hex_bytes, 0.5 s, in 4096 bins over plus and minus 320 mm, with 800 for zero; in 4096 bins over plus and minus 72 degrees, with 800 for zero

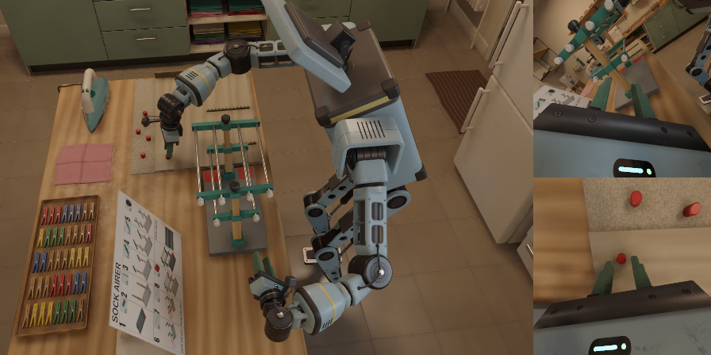R -343 1337 1284, -17 98 -6, -32 0 95, 32. L 6 1224 749, -22 8 97, 64 77 8, 38. Base. Camera 1384, 1 76 65, 100 -2 0

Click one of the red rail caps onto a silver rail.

7FA800879800800800B64800800800800800800A84800800800
